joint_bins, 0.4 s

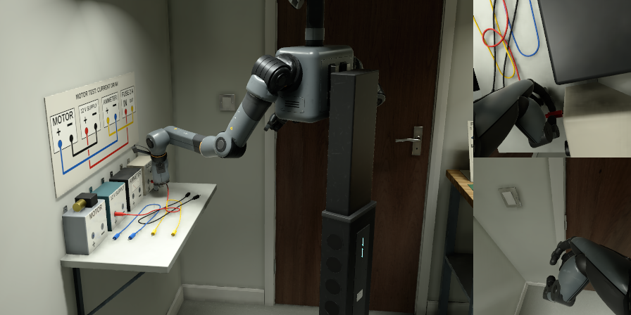R joints -15 62 -28 133 -6 -69 143, 471 -297 1113, 55 33 -76, 37 -92 -14, 11, tips 18 27 108, 26 65 109, 6 44 75, -13 40 67. L joints 24 10 -3 70 24 -81 154, 644 238 966, 64 -48 -61, 55 -27 79, 0, tips 17 -33 108, 25 -54 110, 6 -45 64, -14 -43 56. Torso joints 899. Base. Camera -852 1542 1611, 61 -75 -27, -78 -63 -1

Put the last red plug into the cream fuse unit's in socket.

128 128 128 128 128 128 128 30 128 128 128 128 128 128 128 128 128 128 128 128 130 129 129 124 129 129 126 0 128 126 126 128 130 126 128 128 128 128 128 128 128 128 128 128
